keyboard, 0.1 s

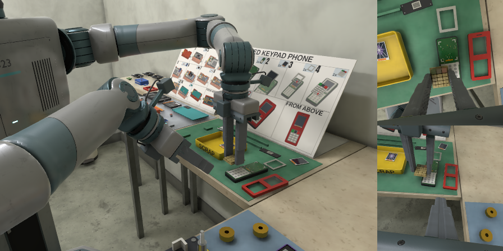R 26 334 574, 62 71 34, 47 0 -88, 0. L 106 374 692, 0 100 0, 47 0 -88, 37. Base. Camera 422, -1 38 93, 100 4 0

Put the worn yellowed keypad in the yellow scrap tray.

L> a8 r1 w22 x5
